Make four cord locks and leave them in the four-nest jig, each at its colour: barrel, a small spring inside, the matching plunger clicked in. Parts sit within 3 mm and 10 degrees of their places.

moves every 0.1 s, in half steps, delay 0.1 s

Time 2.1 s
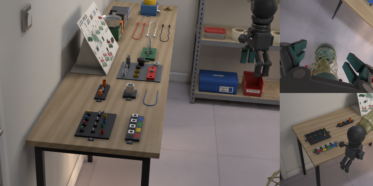C526 R608655631500600500482500598112e605564746

hold
B504500502
B514500508
B528500515
B540501522
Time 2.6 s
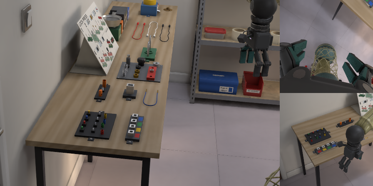C526 R606654628500600500481500598112e601564745

R494504497 B549501528
B555501530
B558502531
R498500498 B557502531
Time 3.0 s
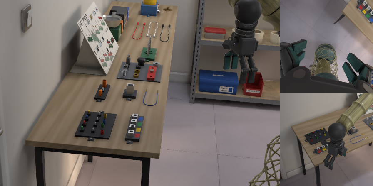C526 R589655613500600500472500596112e577564730

B553501527
B544501523
B533501519
R505498504 B520500510
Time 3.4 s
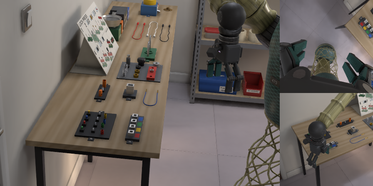C526 R574655597501600500465500594112e551564711

hold
hold
hold
hold
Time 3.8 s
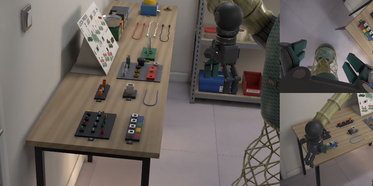C526 R572654595500600500464500593112e546564707

hold
hold
hold
hold
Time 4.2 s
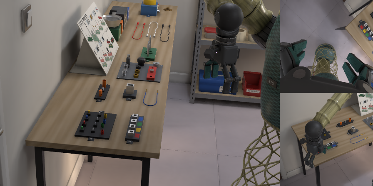C526 R572655595500600500464500593112e546564707

hold
R491506508500504500500
R480512517500508500500
R461522533500510500500
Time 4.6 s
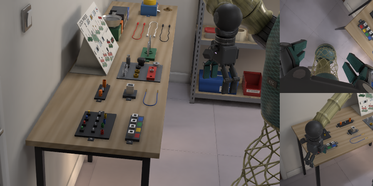C526 R571656596500600500466500594112e546564708

R445530545500510500500
R434538554500510500500
R429542558500510500500
R428542560500512500500e485524560
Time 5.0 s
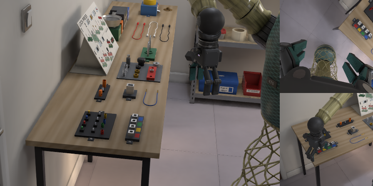C526 R558663606501600500473500596112e542568718

R428542560500512500500
R428542560501512502500
R428542560501512502500
R429542558502510501500
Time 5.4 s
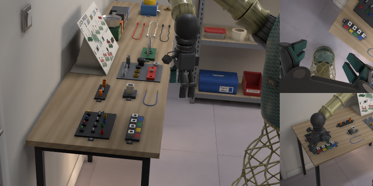C526 R542672620500600500482500598112e538575732

R429542558500510500500
R426542560499512502500
R426542560501512502500
R428542560502510501500
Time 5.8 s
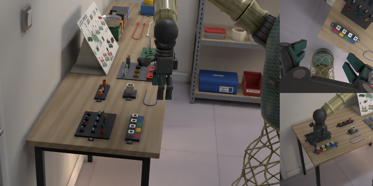C526 R526682633501600500491500600112e536582744

R428542560502510501500
R428542560499512502500
R428542560499512502500
R429538558501512502500e501524534
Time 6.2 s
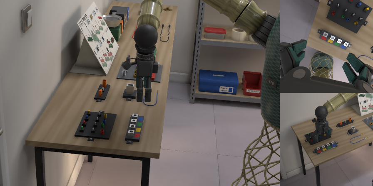C526 R510692646501600500499500600112e534590755

R429536557501512502500e501522532
R437530552502510501500e500522527
R447526545500510500500
R461524533499510502500
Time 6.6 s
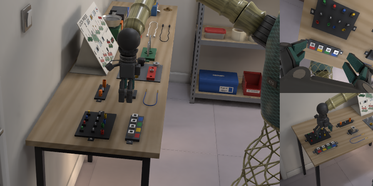C526 R495699659501600500507500600112e534596762

R476522518501508502500
R490514507
R498508499
hold
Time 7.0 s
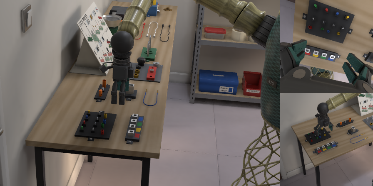C526 R490703662500600500512500599112e534599764

R502502501
hold
hold
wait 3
R501498498
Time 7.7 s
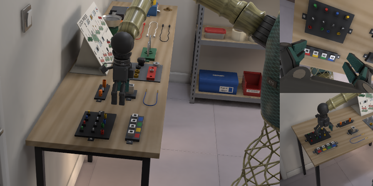C526 R490704662500600500512500599112e534599764

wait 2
R502500499
hold
R500500500499498502460
R492506506499496510460
R482518513500492521460
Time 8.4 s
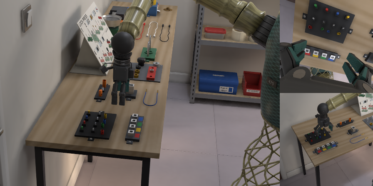C526 R490704662499600500511500599111e534599764

R463536527502488530460
R446550536501486534460
R440554541500486535466
R445550540503488534500
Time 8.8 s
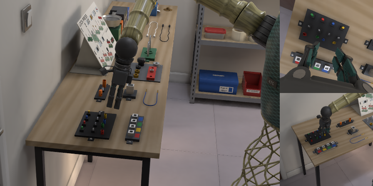C526 R482711668480598500503501600043e535600767

R463538529502490530500
R479526515500490523500
R490516507500494513500
R497510503
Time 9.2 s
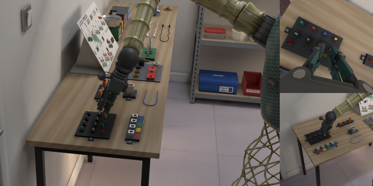C526 R473720674460591498494500600022e535604770

R500506500
hold
hold
hold
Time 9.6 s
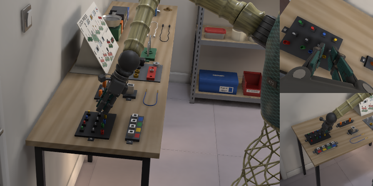C526 R473722674458591498494500600022e534604770

R500500500
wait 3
R499508498500506500500
R497514497500510500500
R497516497
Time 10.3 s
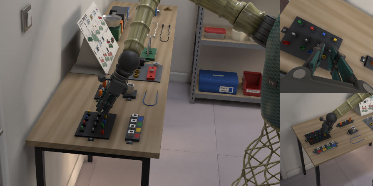C526 R473723674458591498496500600022e534605769

R501514498500502500500
hold
hold
hold
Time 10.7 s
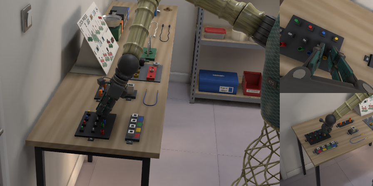C526 R472726674458591500499500600022e532606768

R500500500500500500486
hold
hold
R501498498
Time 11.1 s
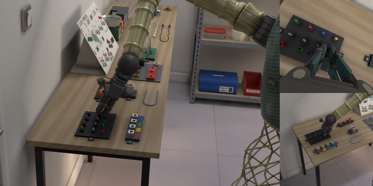C526 R472726674458591500499500600012e533606768

hold
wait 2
R500488500
R502478499
R510468493500502500500
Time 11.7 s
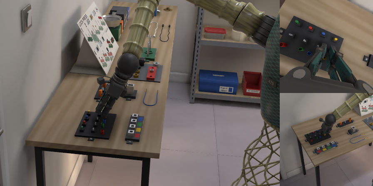C526 R472724674458591499499500600012e533605768

R519464485500504500500e506482500
R533466472500506500500e503480490
R547472461500506500500e498480477
R555482454500506500500e494482465
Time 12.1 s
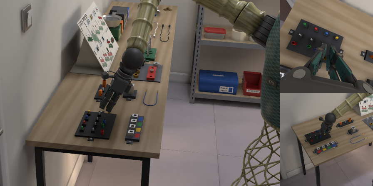C526 R478717670458591501502500600012e534602767

R563494449500508500500e488486455
R565500450500508500500e487488452
R563502449500506500500e487490450
R557500454501506498500e489492453
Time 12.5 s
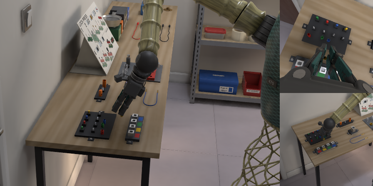C526 R491715659457590503508500600012e532598758

R547502461501506498500e489494457
R533508472500504500500e489500466
R522516483500504500500
R510516493
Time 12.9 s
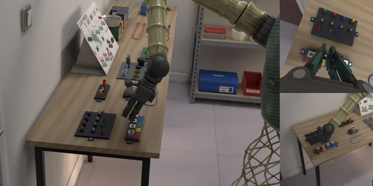C526 R500717652458591505511500599012e530597749

R503510497
R500506500
hold
hold
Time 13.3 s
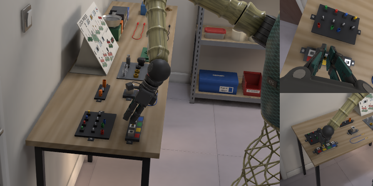C526 R501719651458591506512500599012e528598747

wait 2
R500502500
R498506501
R498510501
R500510500
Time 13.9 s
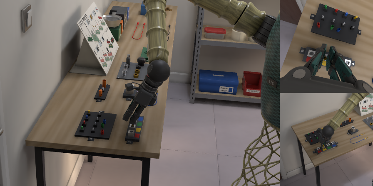C526 R501720652458591506512500599012e528598747

R500510500
R500508500
R500506500500500500510
hold
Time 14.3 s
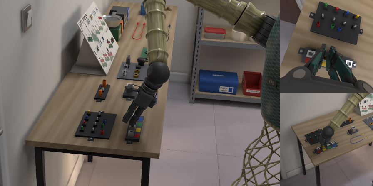C526 R501722652458591505512500599012e528599746

hold
hold
R501500498
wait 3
R502488501
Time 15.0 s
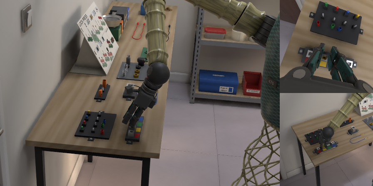C526 R501722652458591505512500599022e528600746

R500478500500498500500
R494470498500488500500
R485470500500478500500
R472480502500472500500
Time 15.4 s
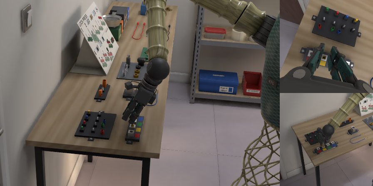C526 R500717651458591503506500600022e529597748

R460494501500468500500e507508533
R452500501500466500500e505514533
R449500502500466500500e506512531
R447498503500466500500e504510528
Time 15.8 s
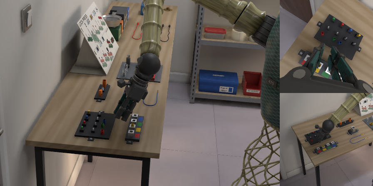C526 R491716652459591492481500598022e531598755

R449498504500466500500
R449500502499466502500
R449500504499466502500
R453506503500466500500
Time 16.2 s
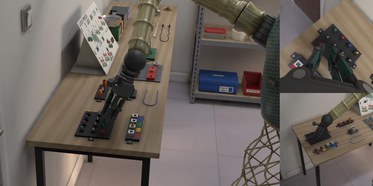C526 R479716652462591482457500590022e532600760

R462514501500468500500
R475520501500474500500
R485522500500480500500
R494516500499488502500
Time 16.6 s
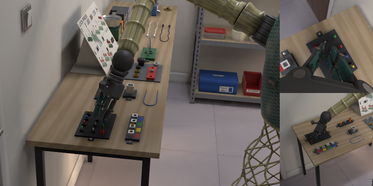C526 R471720653467591474438500578022e531604762

R498510499
R502506499500500500500
hold
hold
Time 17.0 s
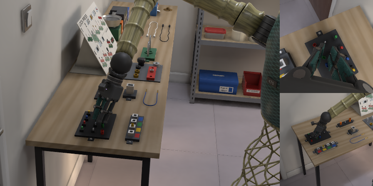C526 R471722653468591473435500576022e530606762

R500500500
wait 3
R502508501500504500500
R502516499500506500500
R501516498
R500512500
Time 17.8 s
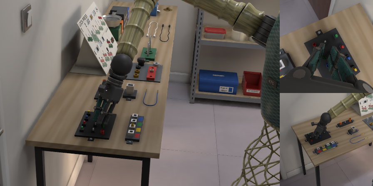C526 R471724653467591473437500578022e530606761

R502506501
hold
hold
R501500498500500500487
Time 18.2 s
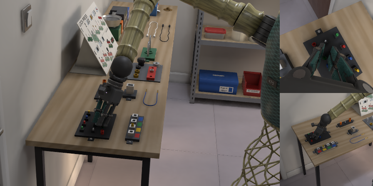C526 R471726653467591474437500578022e529607761

hold
hold
hold
hold
R500498500500500500496
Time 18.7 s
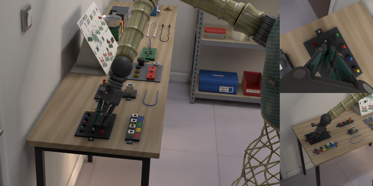C526 R471726653467591474437500578012e529607761

hold
hold
hold
R501490498
R502478501500502500500e506494508
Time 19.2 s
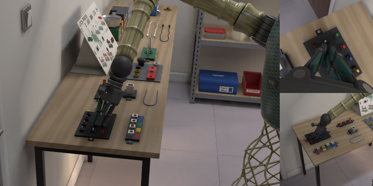C526 R471725653467591473437500578012e529607761

R508468502500510500500e508486507
R515462504500520500500e511478505
R529464508500528500500e512474503
R540472512502532501500e512474503
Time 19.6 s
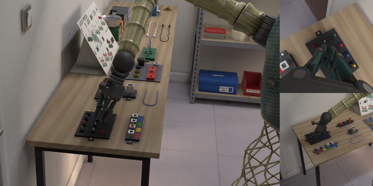C526 R473719654465591476444500583012e531604762

R548486514502534501500
R552496513500534500500
R554500514500532500500
R556500516500532500500
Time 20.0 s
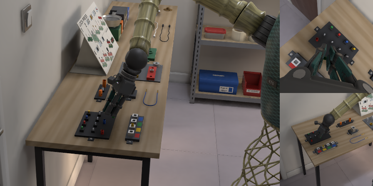C526 R483715657460590486466500594012e533599763

R556500516501532498500
R554500516501532498500e500496494
R548500514500534500500e497498489
R542502512500532500500e496496486
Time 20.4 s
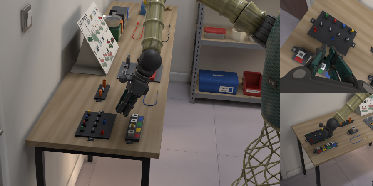C526 R495715660458591496490500600012e534597763

R531510507500526500500e493500481
R520518504500520500500e491506481
R508516502502510499500e491508487
R502510501
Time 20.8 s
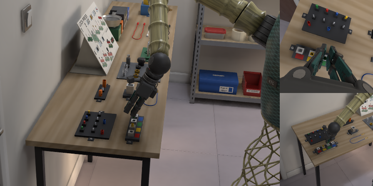C526 R502718663457590504511500599012e533598759

R502506501500500500500
hold
R501500498
hold
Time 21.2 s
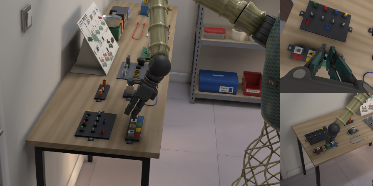C526 R502719663458591505512500599012e532599759

hold
R500500500
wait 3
R500504500
R500506500
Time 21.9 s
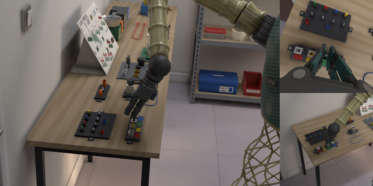C526 R502719663458591505512500599012e532599758

R500508500
R500508500
R501508498
R500510500500500500510
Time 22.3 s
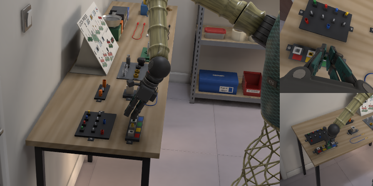C526 R502721663458591505512500599012e531599758

R500506500
hold
hold
hold
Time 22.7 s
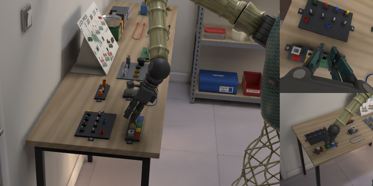C526 R502722663458591505512500599022e531600758

hold
R501488498
R498478499
R485470500500502500500
R467470499500504500500
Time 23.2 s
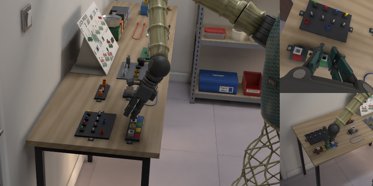C526 R501719663458591505512500599022e532599758

R434480497500506500500
R409494497500506500500e492512491
R401506498500506500500
R408514500500504500500
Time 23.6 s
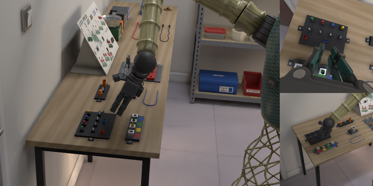C526 R485716662458591507516500599022e532598758

R432518499500504500500
R459522498
R482518499
R496512501
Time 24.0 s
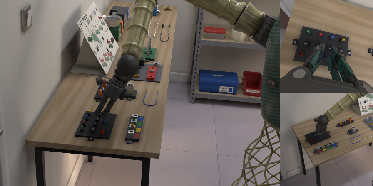C526 R472720662459591508519500598022e529602753

R500506500
hold
hold
hold
